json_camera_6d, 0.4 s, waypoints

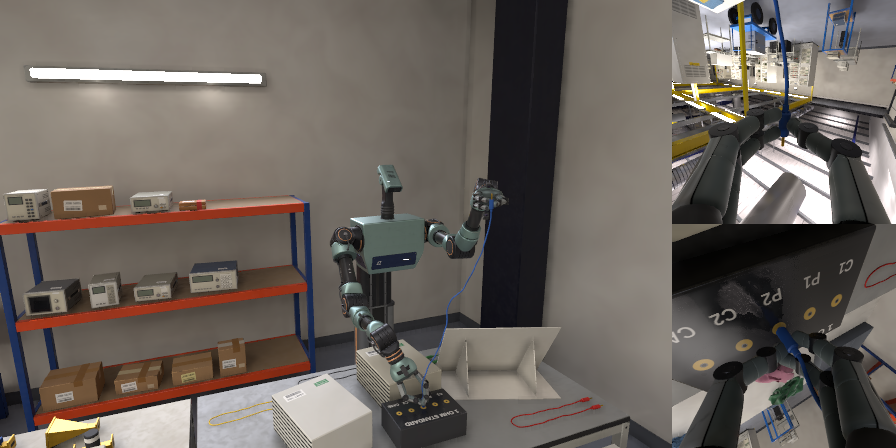R 279 575 1299, 51 84 -16, 86 -50 10, 0, tips 0 -4 143, 12 16 147, -12 0 143. L 472 -62 1219, -27 27 -92, 96 3 -28, 5, tips 0 12 144, 12 -10 146, -12 -11 146. Base. Camera 939, -2 -98 -19
{"right": {"position": [0.279, 0.575, 1.299], "rotation": [-0.006, 0.194, 0.981, 0.859, -0.501, 0.104], "gripper": 0.000, "thumb": [0.000, -0.004, 0.143], "index": [0.012, 0.016, 0.147], "middle": [-0.012, 0.000, 0.143]}, "left": {"position": [0.472, -0.062, 1.219], "rotation": [0.050, 0.961, 0.272, 0.961, 0.028, -0.276], "gripper": 0.005, "thumb": [0.000, 0.012, 0.144], "index": [0.012, -0.010, 0.146], "middle": [-0.012, -0.011, 0.146]}, "base": [0.000, 0.000, 0.000]}

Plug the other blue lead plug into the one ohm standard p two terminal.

{"right": {"position": [0.277, 0.590, 1.302], "rotation": [-0.009, 0.185, 0.983, 0.863, -0.495, 0.101], "gripper": 0.000, "thumb": [0.000, 0.013, 0.133], "index": [0.012, -0.007, 0.138], "middle": [-0.012, -0.010, 0.138]}, "left": {"position": [0.472, -0.060, 1.217], "rotation": [0.050, 0.961, 0.274, 0.961, 0.028, -0.275], "gripper": 0.000, "thumb": [0.000, -0.008, 0.134], "index": [0.012, 0.009, 0.136], "middle": [-0.012, 0.007, 0.137]}, "base": [0.000, 0.000, 0.000]}
